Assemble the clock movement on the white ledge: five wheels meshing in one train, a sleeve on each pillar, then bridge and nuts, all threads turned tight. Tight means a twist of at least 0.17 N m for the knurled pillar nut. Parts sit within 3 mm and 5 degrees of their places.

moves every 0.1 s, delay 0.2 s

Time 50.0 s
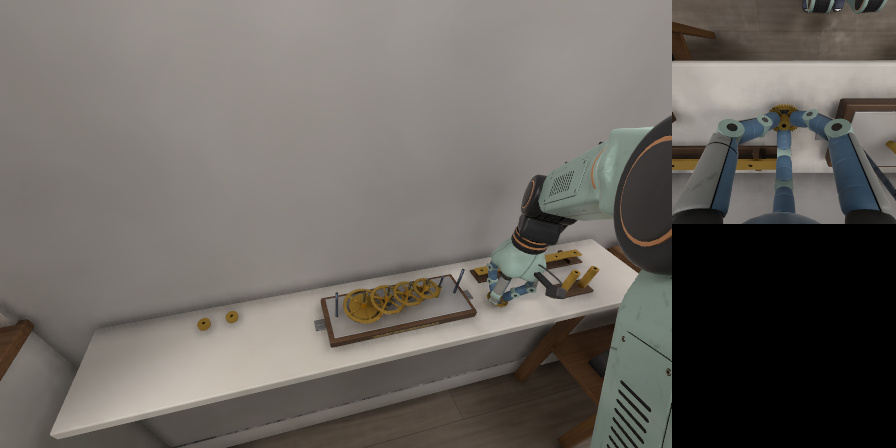C539 R589634351500600500404500530012t500487647i513508647m489507647e559526284

Rt500503498i497498498m504497497
Rt500508496i492496495m509495494
Rt500512495i489494493m514493492
R500499500m512493493
R500497500i489493493m512492493
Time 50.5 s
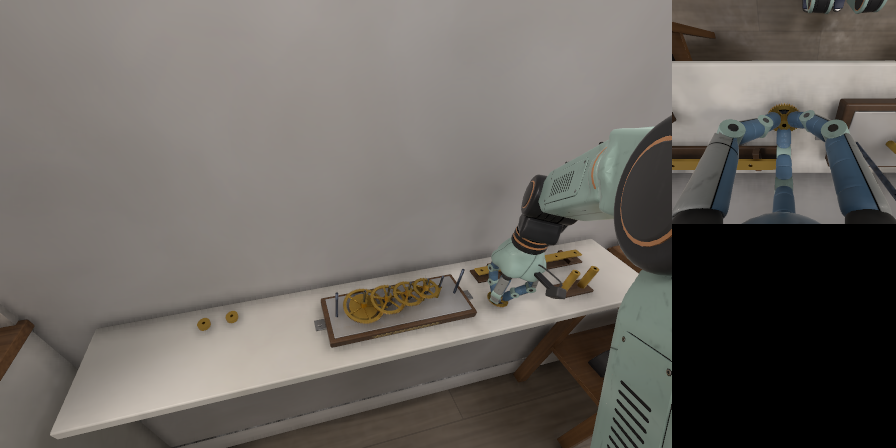C539 R589634351500600500404500530009t500488646i512507646m490506647e559526284

R498489500i488493493
R494480500
R487469500
R481462500m513491492
R475460500t500511495i488492493
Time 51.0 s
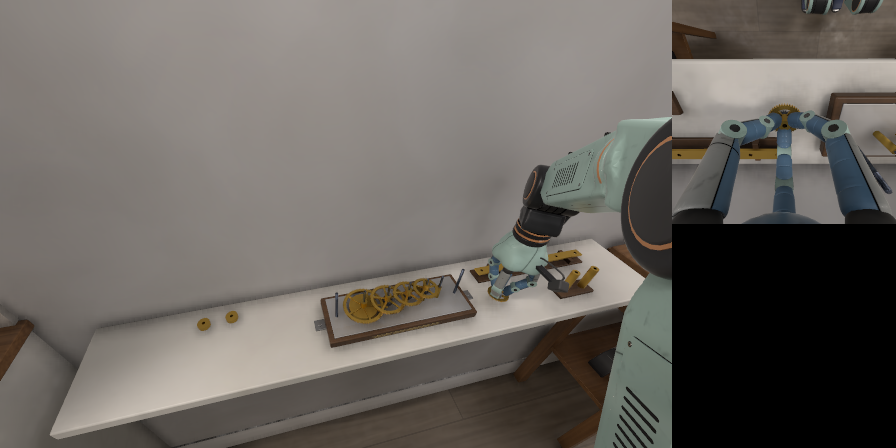C539 R586625351500600500404500530008t500488647i512507646m491506647e557523280

R470462500t500511494i487492492
R464469499
R459478499
R457490500
R457499500
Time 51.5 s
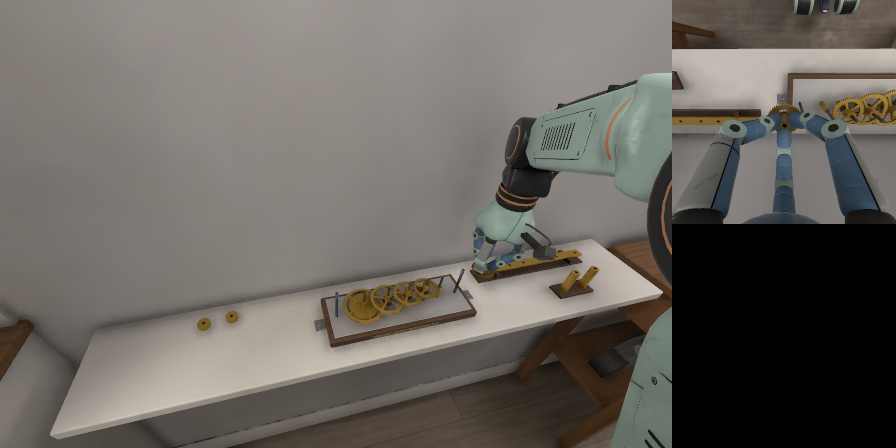C539 R566607351501600501404500530008t500488646i512507646m491506646e550518270

R468507499
R481511499
R491508500
hold
hold
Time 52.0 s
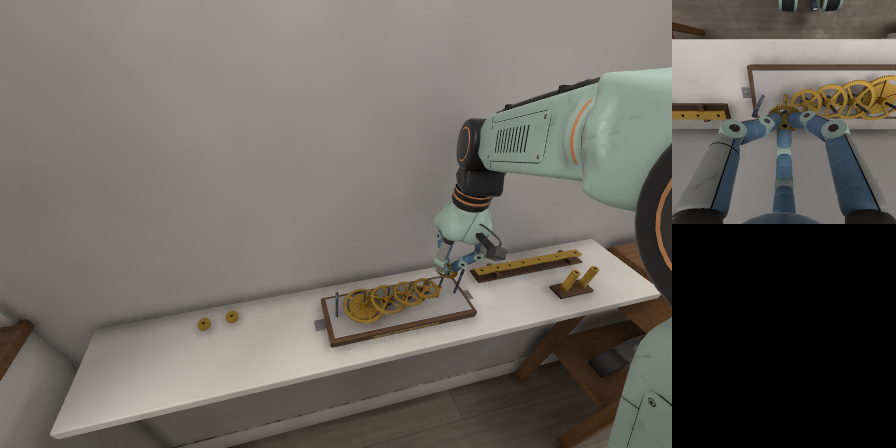C539 R554610351500600500404500530008t500488646i512507646m491506646e548518269

hold
hold
R500502501
R501503501
R501504500501500500500
R500506500
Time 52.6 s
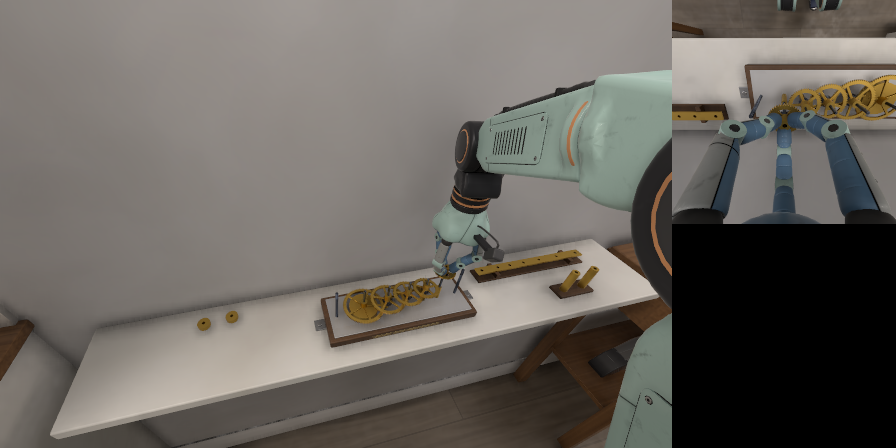C539 R554611351500600500404500530008t500488646i512507646m491506646e548518270

R500508500
R500510500
R500514500
R500517500
R500514500
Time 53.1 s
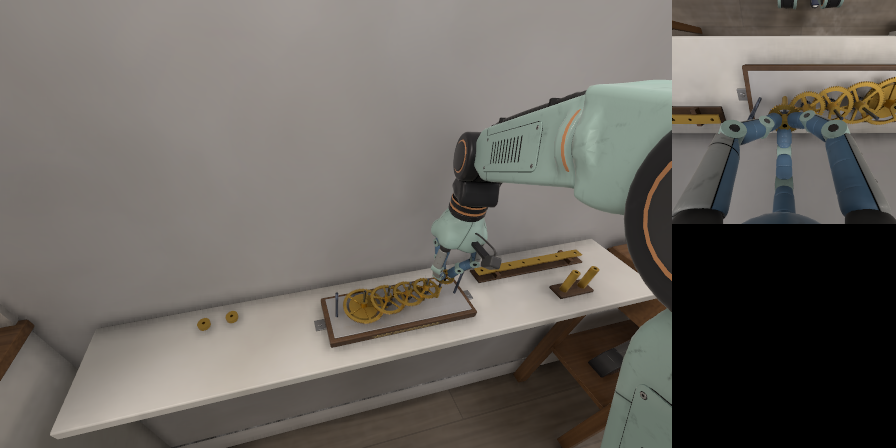C539 R554616351500600501404500530008t500488646i512507646m491506646e548519271

R500509500
R500504500
hold
hold
Rt500505497i493496496m506495496
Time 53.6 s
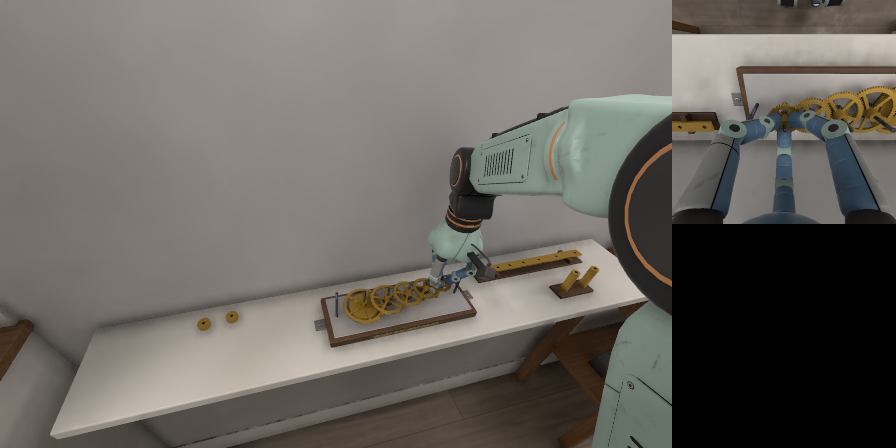C539 R554620351500600501404500530010t500487647i512507647m490506647e548519273

Rt500500501i499500500m501500500
Rt500498500i502501500m498501500
Rt500496500i504502500m496502500
Rt500489499i509505499m490506499
Rt500483499i515508499m484509499
Rt500482499i510506500
Rt500490500i505503501m493504501
Rt500499501
Rt500504501m501499501
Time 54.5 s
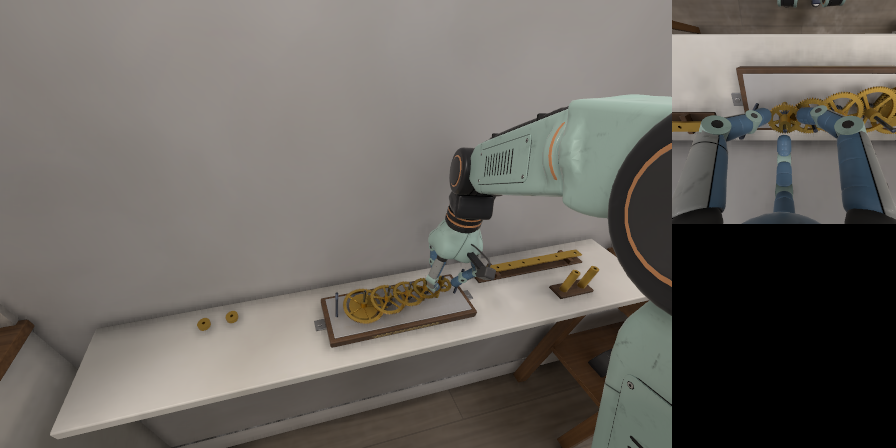C539 R554620351500600501404500530043t500469646i525514646m476514646e548519273

hold
hold
hold
hold
R500494500
R500484500
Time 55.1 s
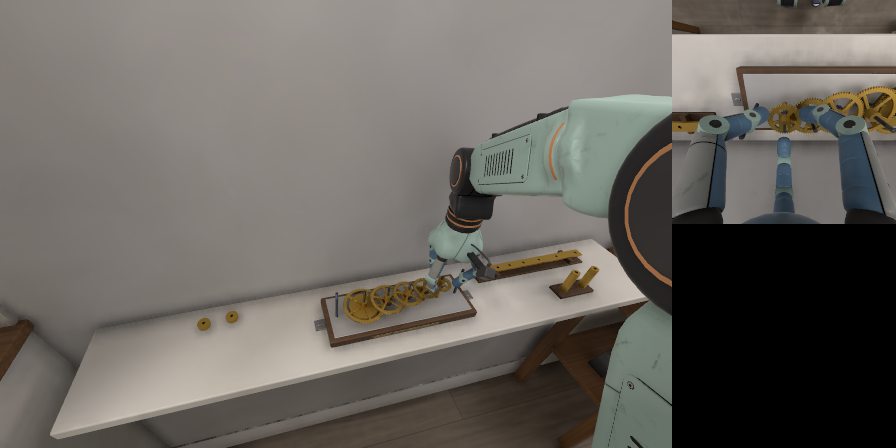C539 R554620351500600501404500530040t500472646i525514647m476514647e548519273

R502472500
R507462501
R519463502
R534475503
R545488505499500500500
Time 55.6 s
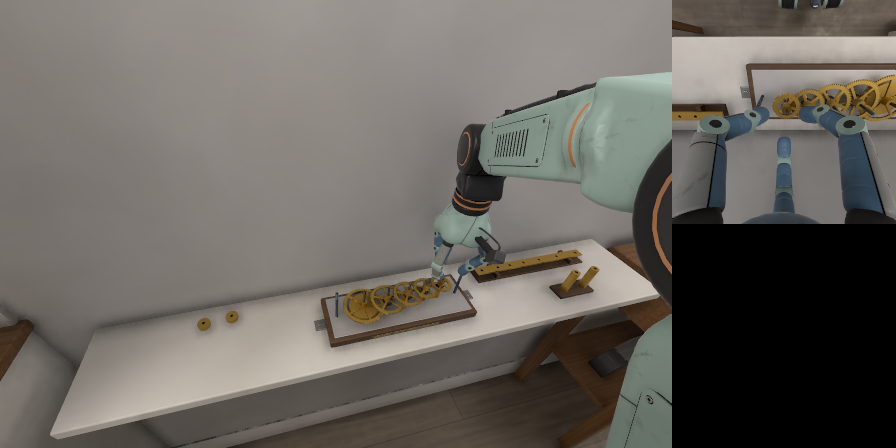C539 R557606351500600502404499530040t500472646i525514647m476514647e548518268

R550497505
R551503505
R551505505
R551506505
R550507505
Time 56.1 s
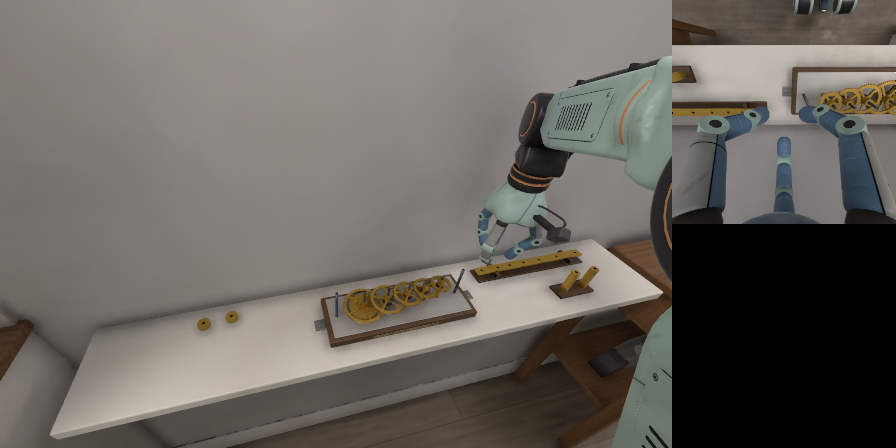C539 R584603354499600501404499529040t500472646i525514647m476514647e555520275

R549508505
R550508505
R549508505
R550508505
R547513505
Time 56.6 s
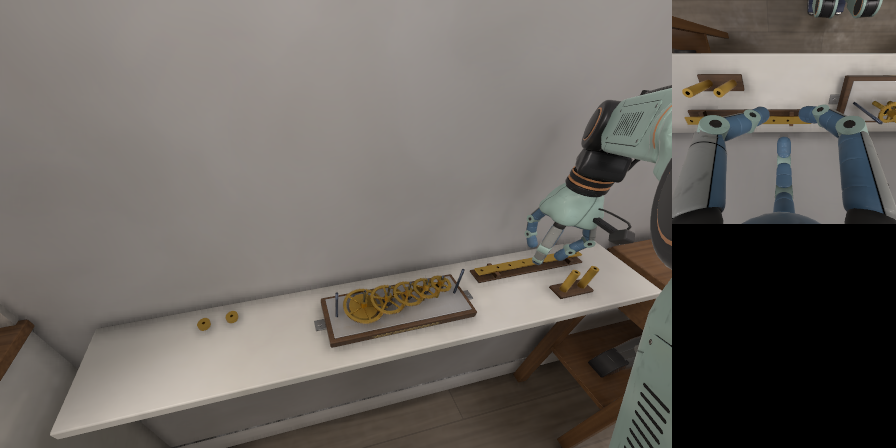C539 R609606356499600500404499529040t500472646i525514647m476514647e567527284

R540521504
R528524503
R514523502500500499500
R505516500
R501508499
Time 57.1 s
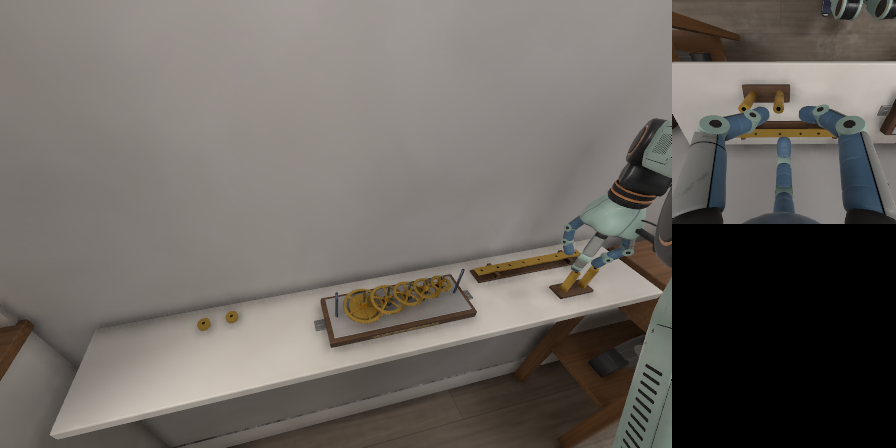C539 R630616358499600500404499529040t500472646i525514647m476514647e578536291

hold
hold
hold
hold
R499503500t500505500i495498500m505497500
R499506499
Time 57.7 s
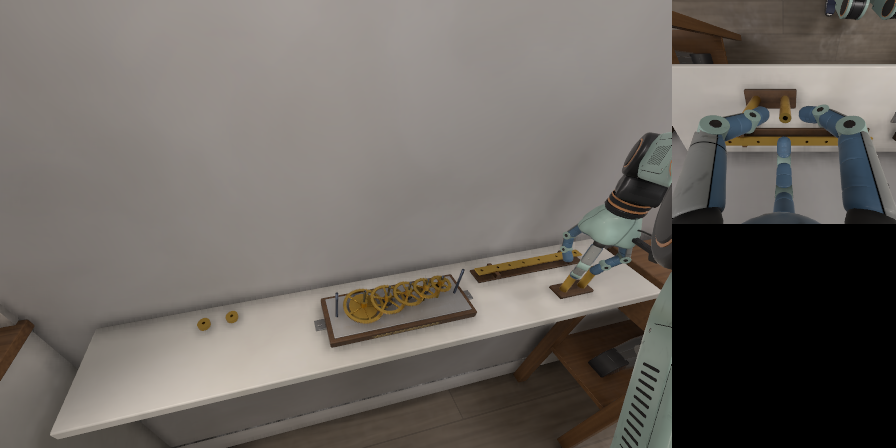C539 R631619358500600500404500529040t500472646i525514647m476514647e579536292

R499507499t500505500i495497500
R499506500t500505500i496497500m505497500
R500505500t500505500i496497500m505497500
R500504500t500505500i495497500m505497500
R500503500t500505500i495497500m505497500
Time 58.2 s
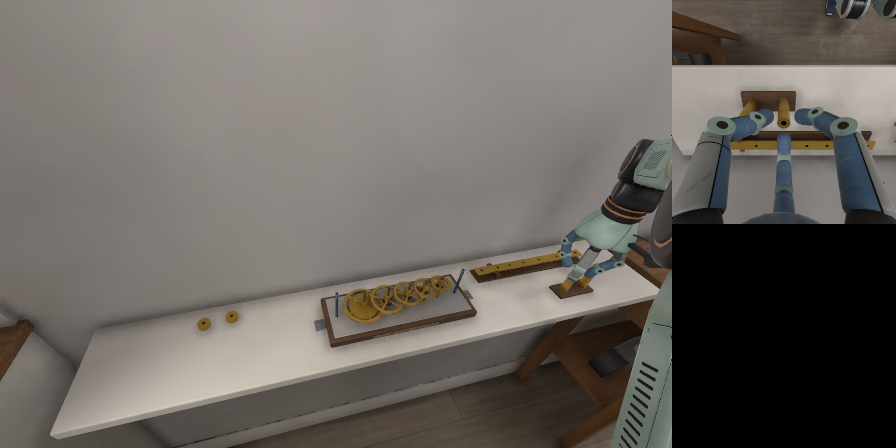C539 R630622358500600500404500529025t500480647i518511647m482510647e579536292

R500503500t500505500i495497500m505497500
Rt500505500i495497500m505497500
Rt500505500i495497500m505497500
R500500500t500501500i498499499m502499499
Rt500504498i493496496m507496496
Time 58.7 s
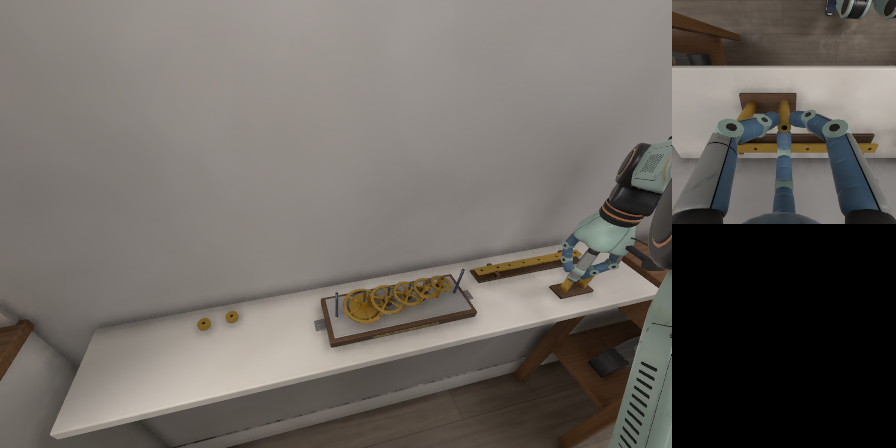C539 R630623358500600500404500529013t500486647i513507648m488507648e579536292

Rt500508495i488493492m512493492
Rt500511494i486492491m515492491
R500498500
R500490500
R498480500i487494493
R490475499
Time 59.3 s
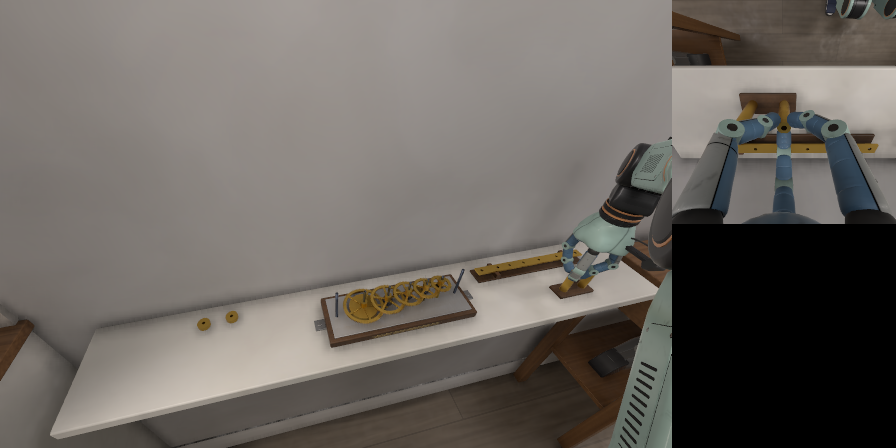C539 R630623358500600500404500529010t500487646i512506646m489506647e579536292

R480476498
R465479497
R454483497
R450486496
R448486496
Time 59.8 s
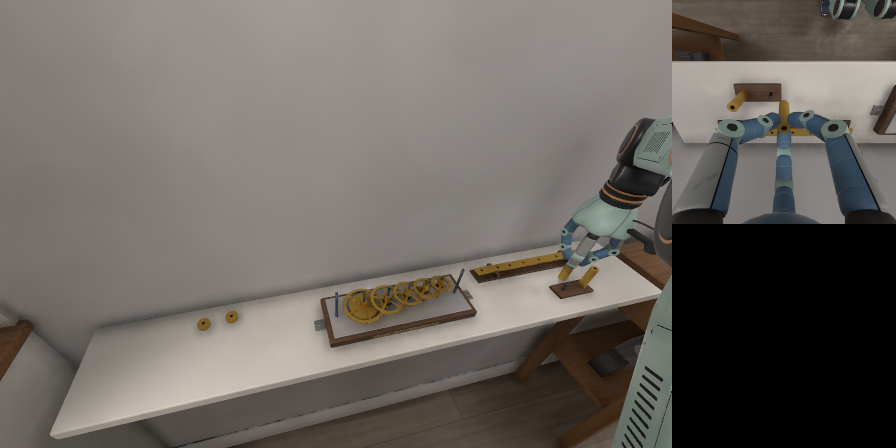C539 R619611357501600501404500529010t500487646i512506646m489506647e569529286

R448486496
R449487496
R449487496
R449487496
R450487496
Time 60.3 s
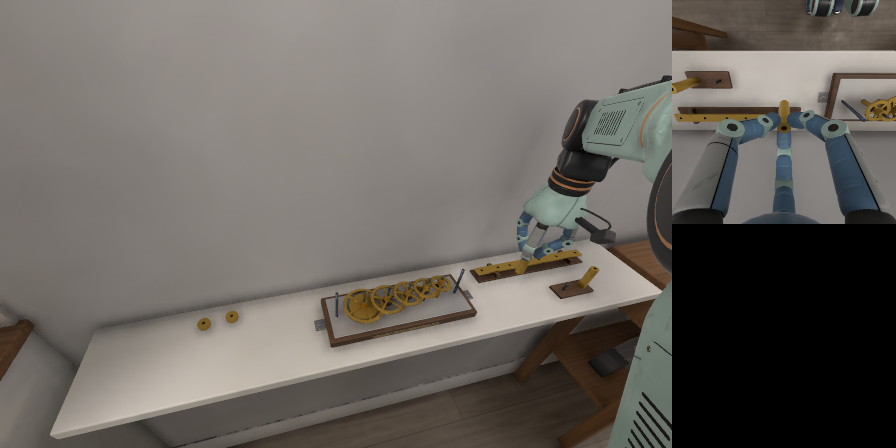C539 R590603355501600501404501530010t500487646i512506646m489506647e556521276

R453489497m514491491
R464495497
R475500498
R488501500
R496500500
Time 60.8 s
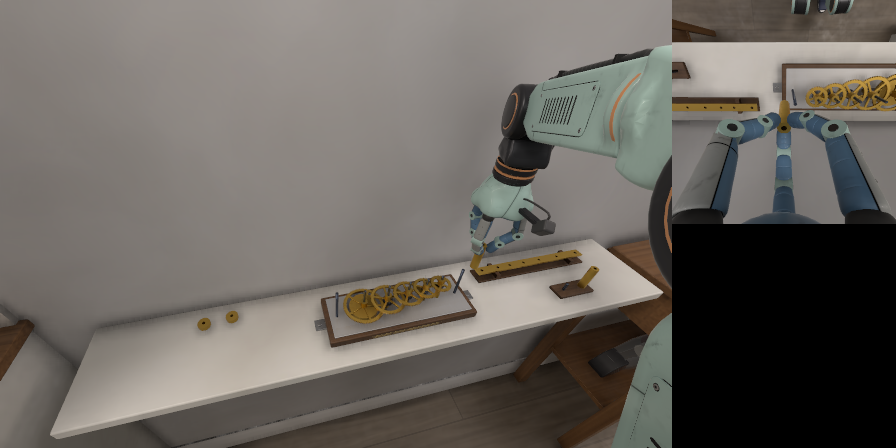C539 R567599353501600500404501529010t500487646i512506646m489506647e550518269

R500500500
hold
hold
R500502500501500501500
R500505499502500501500
R500506499502500500500
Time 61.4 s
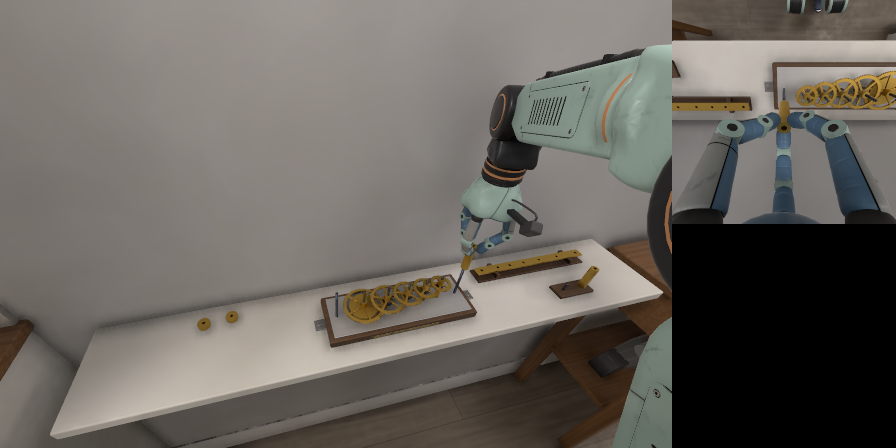C539 R565599353500600501404500529010t500487646i512506646m489506647e550518269

R500506500
R500508500
R500510500
R500516500
R499522500
